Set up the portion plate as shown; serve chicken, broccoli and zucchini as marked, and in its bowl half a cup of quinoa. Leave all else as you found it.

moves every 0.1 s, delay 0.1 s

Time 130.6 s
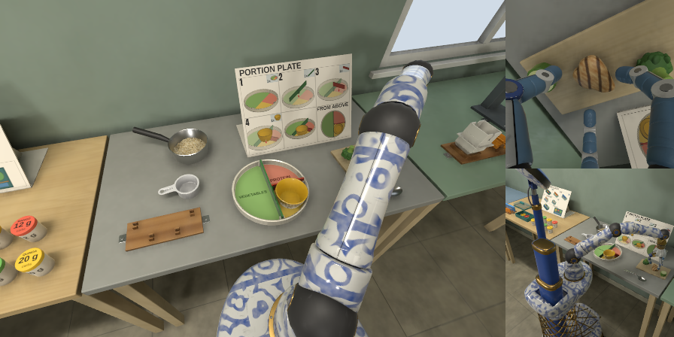C549 R609642399500600500418500557070t500456647i537521647m463521647e562569333 E485549

R500514499t500505499i492496498m507496498
R500516500t500501500i498499500m502499500
R500516500t500502500i501501500m499501500
R500510500m497502501
hold
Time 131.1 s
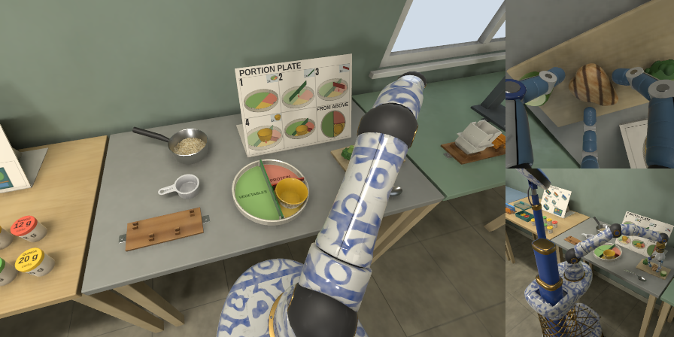C549 R609650399500600500418500557064t500459646i534520646m466520646e562570334 E485549

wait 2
Rt500505500i496498500m504497500
hold
Rt500505500i496498500m505497500
Rt500505500i496498500m505497500
Rt500505500i496498500m505497500
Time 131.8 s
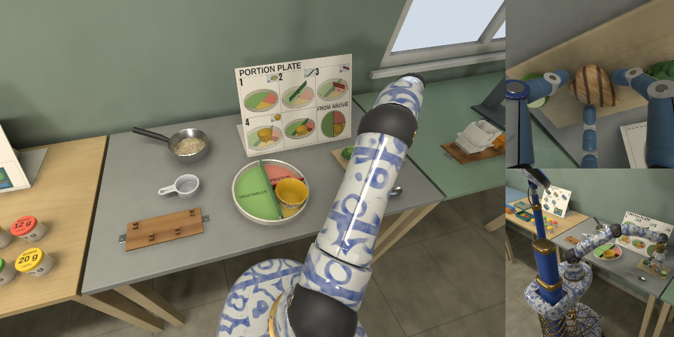C549 R609650399500600500418500557056t500464646i531519646m469518647e562570334 E485549

Rt500505500i496498500m505497500
Rt500505500i496497500m505497500
R500500500t500505500m505497500
Rt500501500i499499500m502499500
Rt500504498i495497498m506497497
